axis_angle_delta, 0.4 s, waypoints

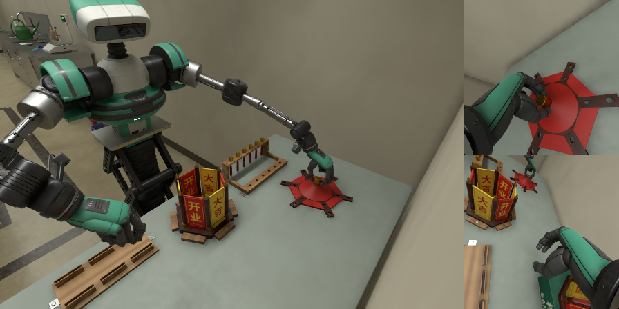R 543 -322 237, -1 2 -100, 56 83 1, 28, tips 15 25 124, 24 68 125, 6 68 125, -10 40 66, -21 40 60. L 693 375 58, 0 0 -100, -97 -23 0, 24, tips 15 -25 124, 24 -64 126, 7 -65 125, -10 -40 66, -21 -39 59. Base. Camera 962 -414 689, -57 61 -55, 73 68 -1

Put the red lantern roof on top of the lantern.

right position: 0.0 0.1 0.0; gripper: 2.8; thumb: 0.0 0.0 0.0; middle: 0.0 0.0 0.0; ring: 0.0 0.1 -0.1; little: 0.0 0.0 0.0
left position: -0.1 0.0 1.2; rotation: -0.15 -0.18 -0.97 0.6; gripper: 0.6; thumb: 0.1 -1.3 -0.3; index: -0.1 0.6 -0.2; middle: -0.1 0.9 -0.3; ring: 0.0 0.0 -0.3; little: 0.1 0.0 -0.3
base: 0.0 0.0 0.0
